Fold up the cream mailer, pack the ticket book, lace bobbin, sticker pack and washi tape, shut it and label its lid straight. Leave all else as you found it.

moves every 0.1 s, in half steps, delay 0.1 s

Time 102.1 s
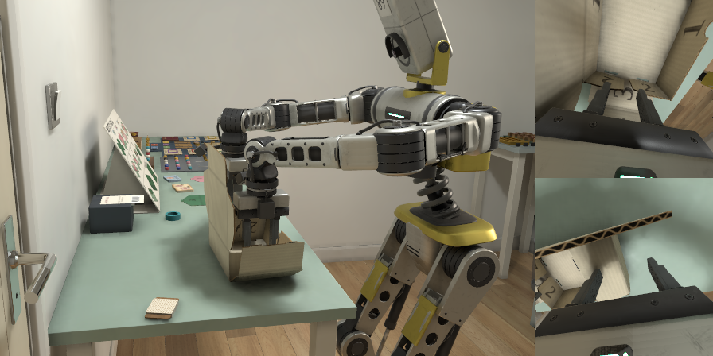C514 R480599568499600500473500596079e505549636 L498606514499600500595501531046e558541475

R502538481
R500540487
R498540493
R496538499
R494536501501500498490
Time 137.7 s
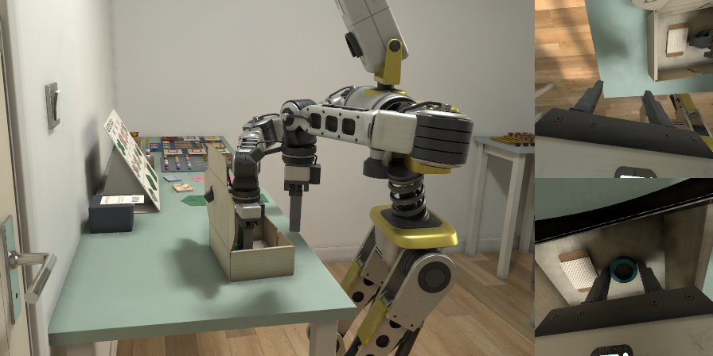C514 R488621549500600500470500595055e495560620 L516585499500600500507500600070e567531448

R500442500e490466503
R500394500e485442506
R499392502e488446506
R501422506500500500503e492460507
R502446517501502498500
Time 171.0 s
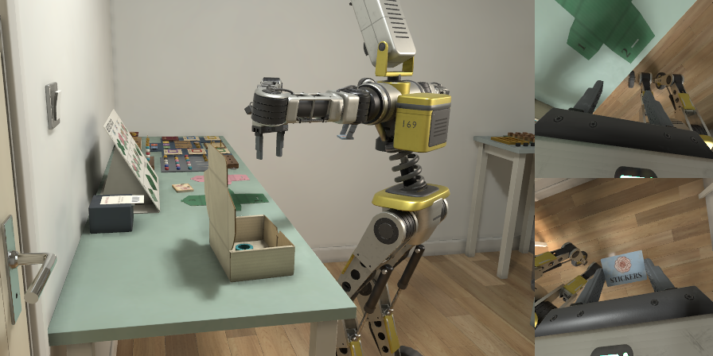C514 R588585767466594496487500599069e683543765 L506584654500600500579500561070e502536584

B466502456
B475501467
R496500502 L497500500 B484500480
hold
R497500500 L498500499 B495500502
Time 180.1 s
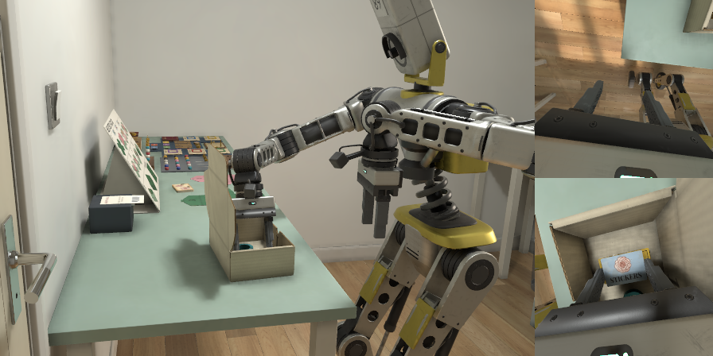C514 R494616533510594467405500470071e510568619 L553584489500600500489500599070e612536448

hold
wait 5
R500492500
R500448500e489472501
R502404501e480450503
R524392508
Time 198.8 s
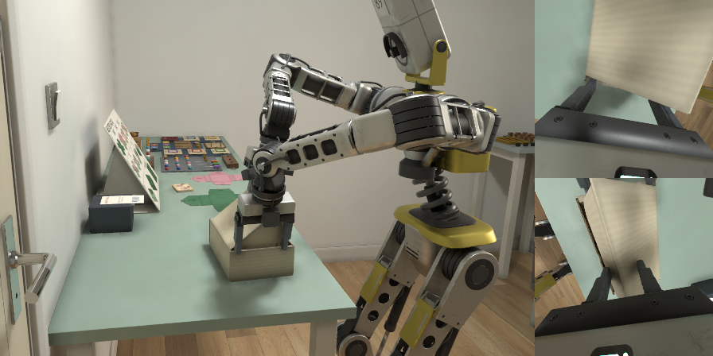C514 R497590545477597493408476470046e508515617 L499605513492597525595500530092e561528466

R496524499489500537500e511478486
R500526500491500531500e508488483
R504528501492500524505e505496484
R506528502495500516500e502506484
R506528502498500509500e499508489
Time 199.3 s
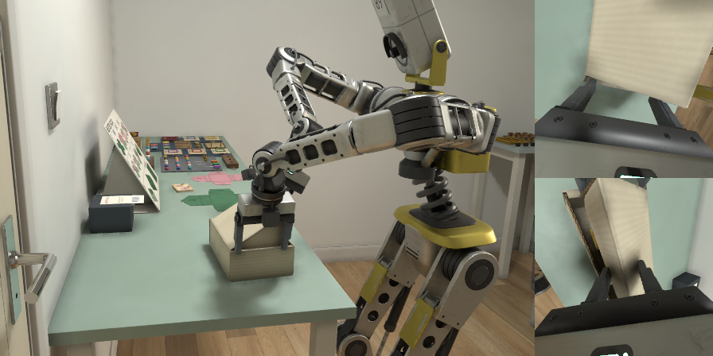C514 R499595546451586484418449474047e510511615 L499605513492597525595500530092e561528466

R506524502502500497500
R506520502507500485508
R509516502507500478500
R510514503508502473504
R514516505512500464500
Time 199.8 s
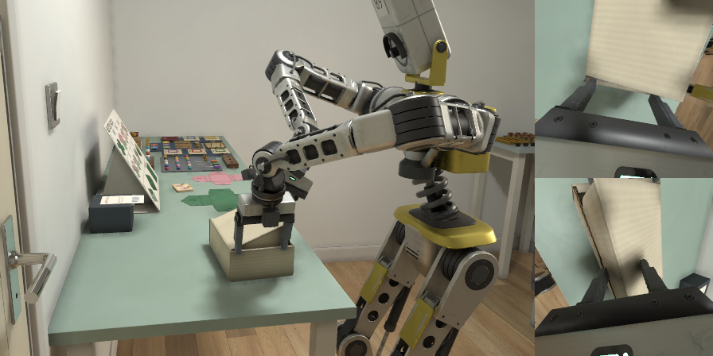C514 R501599546458590486414456472060e510513614 L499605513492597525595500530092e561528466

R512514504513500457500
R510514503513500457500
R509516502512500464500
R504518501510500470500
R503520500508500476503
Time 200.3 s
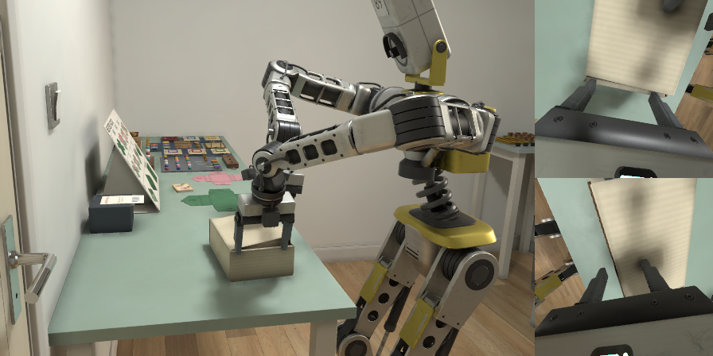C514 R504603548491600497405490470060e507521616 L499605513492597525595500530092e561528466

R501522498505500484500
R500522500504500488500
R498514499
hold
hold
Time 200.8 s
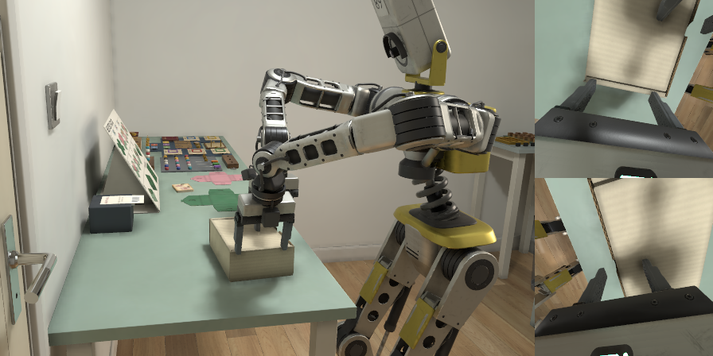C514 R505606548499600500405499470063e506525615 L499605513492597525595500530092e561528466

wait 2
L502484497
L502442497494500498478
L497424500491500498500
L497442500487500497460e496458515
L490462503482498494465
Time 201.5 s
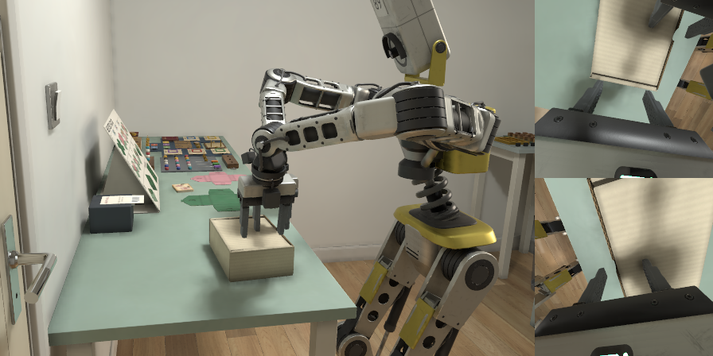C514 R504606547499600500405499470063e506525615 L499593513494598519595500530051e562521467

R500498500e502492501 L485472506478500493460
R500452500e505470506 L480482513476500492464
R498408499500500500503e509450515 L479490514478500493500
R493416502497500508500e509450517 L486494512485500496500
R487454507495502516505
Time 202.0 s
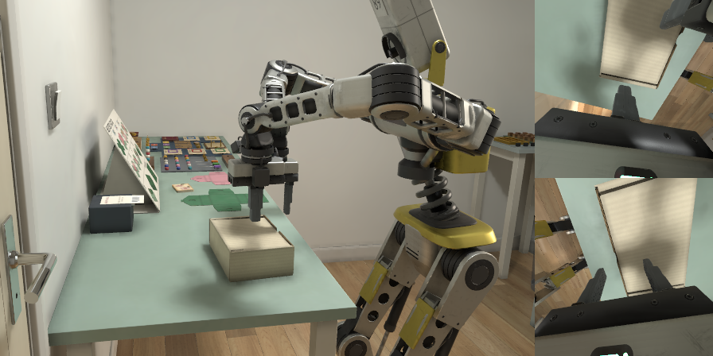C514 R504593547498600499405498470066e507519616 L494589515500600501595500530000e554516476

R473478515494504521500
R460484522494504524505
R446486534494502524500
R436486544493502525505
R424486553493504525500
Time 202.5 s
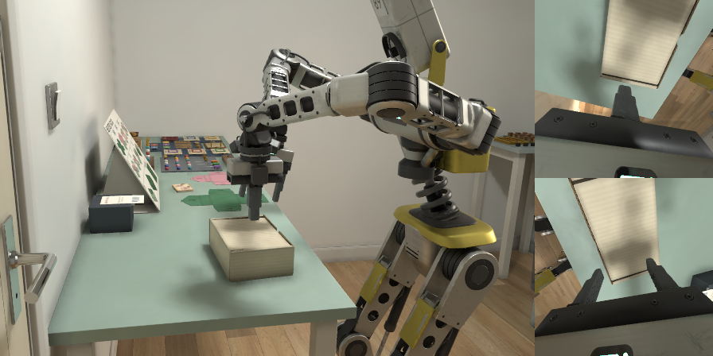C514 R492587555476597494407475473081e509511627 L494589515500600500595500530000e553515478

R414488563494504524505e505490562
R401490573494502524500e508496569
R391490580493502525505e508504575
R378492590493504525500e507516576
R367492597493504525504e509520573
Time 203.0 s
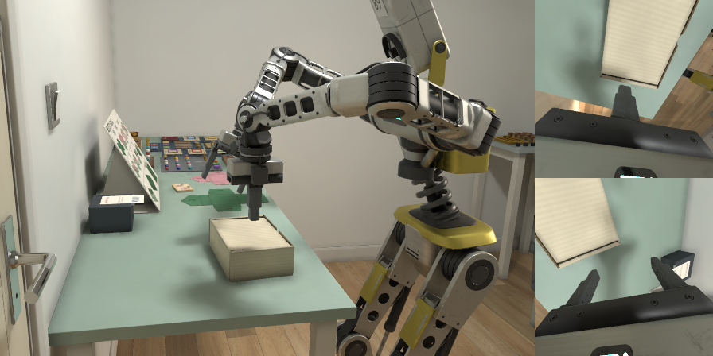C514 R469584572457590489413456477091e510511641 L494589515500600500595500530000e553516478

R357494604493502525500e509532570
R349494611493502525505e506552565
R338496622494504524500
R343498622494504524500
R399496579
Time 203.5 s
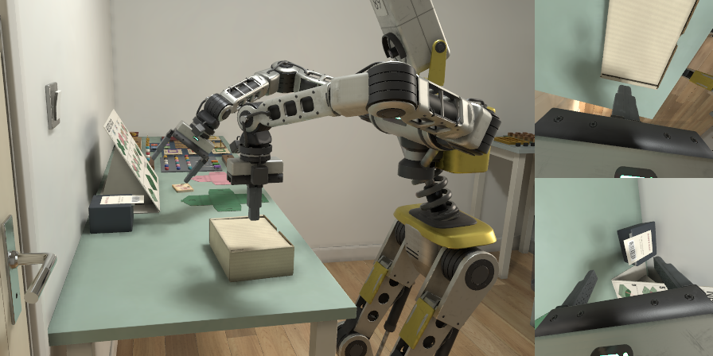C514 R425583605437576486426435483100e512523660 L494589516500600500595500530000e553515478

R462498529498500506500
hold
hold
hold
hold
hold
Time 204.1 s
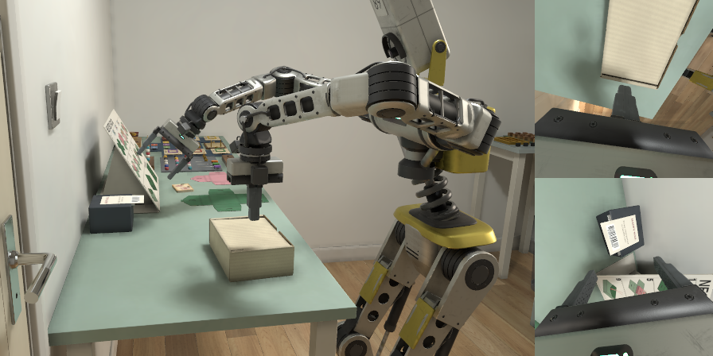C514 R420583609435574485428433484100e511525660 L494589516500600500595500530000e553515478

hold
hold
R500500497
hold
R501502498
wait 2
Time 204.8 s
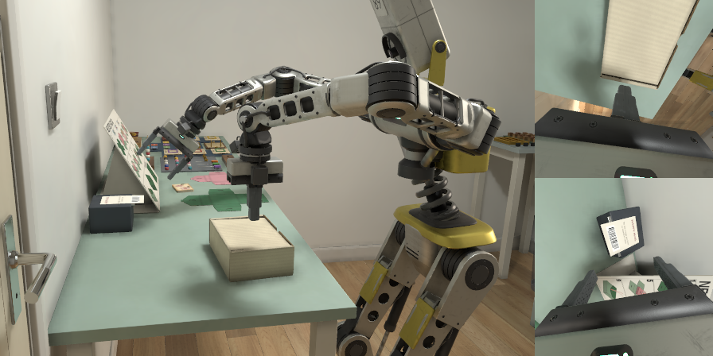C514 R420583608435574485428433484100e511525660 L494589515500600500595500530000e553515478

R504516495498502516478
R508534486494502531500
R515544481490500535461
R513542480490498535500
R514538478491498538500
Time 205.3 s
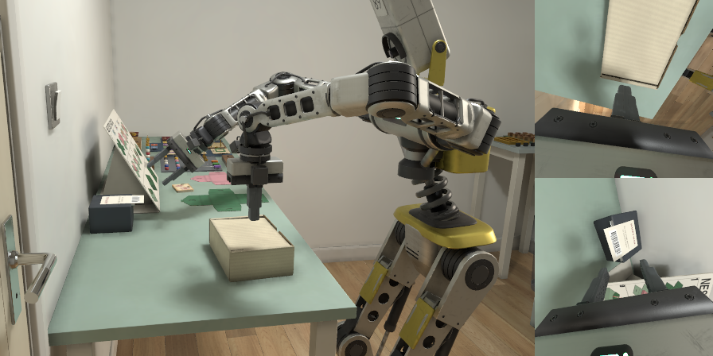C514 R422589605421559483442419487056e512529663 L494589516500600500595500530000e553515478

R513540480491500541478e509592515 Le499500502
R515542481490500545500
R503542480491500541492
R467534477
R439526481
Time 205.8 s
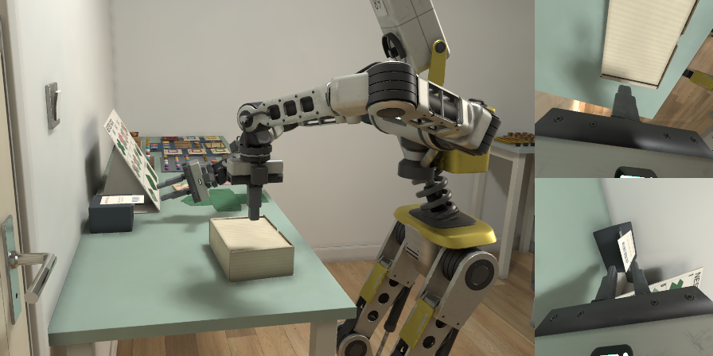C514 R422602599406527479474404494026e513554662 L494589516500600500595500530000e553515478

R434516484
R451510488
R475500493
R493498500500500500475
hold
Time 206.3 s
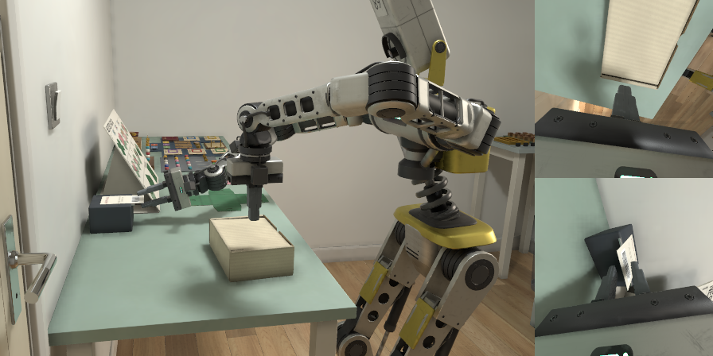C514 R412604597406526479474404494026e510557654 L494589515500600500595500530000e553515478

hold
hold
hold
hold
R509496502
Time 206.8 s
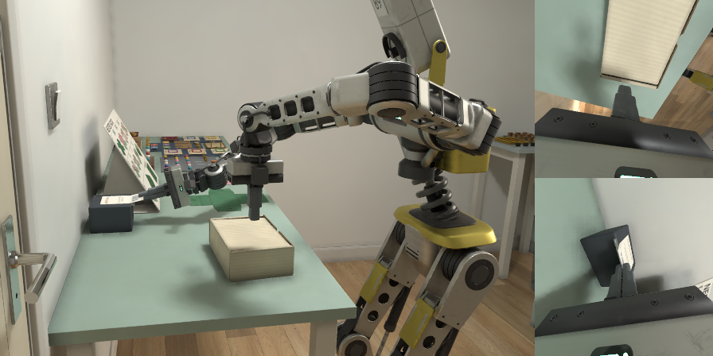C514 R412602597405524479476403495000e510557654 L494589515500600500595500530000e553515478

R528452506e503456535
R554416511e514434564
R572420515500498500500e522448567
R574456509e526470558
R576482500500498500500e523484543
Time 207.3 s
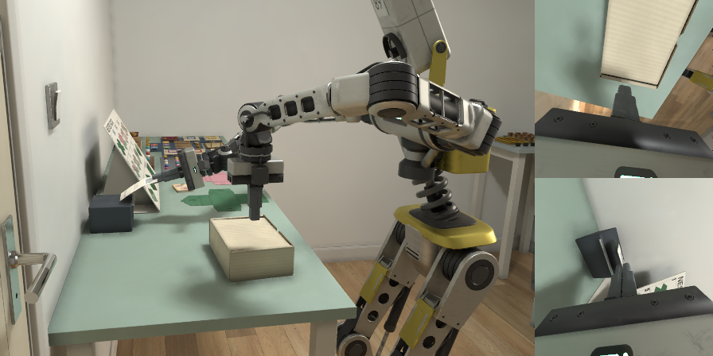C514 R425588599406526478475403495000e514547667 L494589516500600500595500530000e553515478

R581494489e520496533
R585500477500496500500e514504521
R587502466e505506506
R588500454500498500500
R592500442500496500500
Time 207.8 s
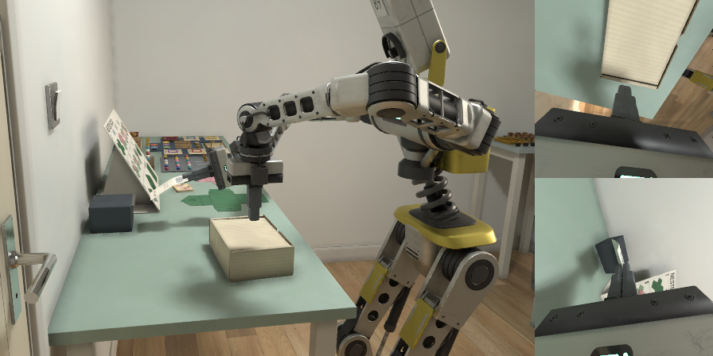C514 R445587594406526476475403494000e517547671 L494589516500600500595500530000e553515478

R597500433
R601500421500496500500e471522442
R604502411e464526419
R606502402500498500500e465536395
R609500392500498500500e470544371
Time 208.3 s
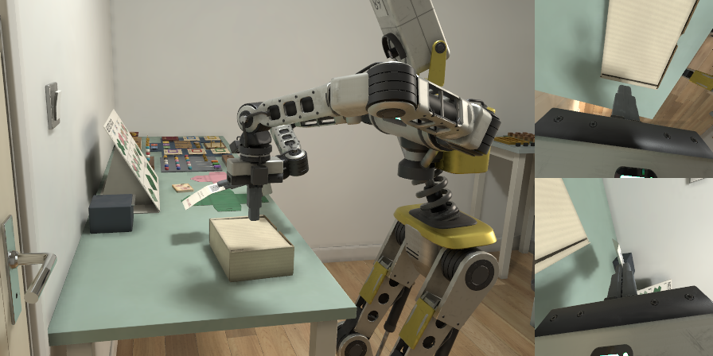C514 R475587571407526473475403493000e509554653 L494589516500600500595500530000e553515478

R612502381500496500500e483546348
R614502371502496501500e501550332
R601500386e518542349
R557500436500498500500e517520412
R517500481e506504476
